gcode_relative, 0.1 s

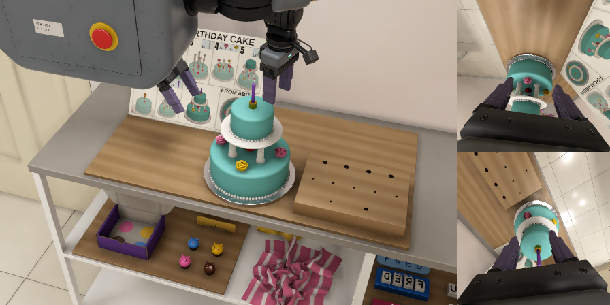R 324 -258 321, 0 0 -100, -94 33 0, 60. L 379 -2 207, -8 -51 -85, 99 -16 1, 80. Base. Camera -750 -444 1054, 73 21 -65, 28 -96 1

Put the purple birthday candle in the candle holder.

T1 G91 G1 X-6.0 Y-15.2 Z0.5
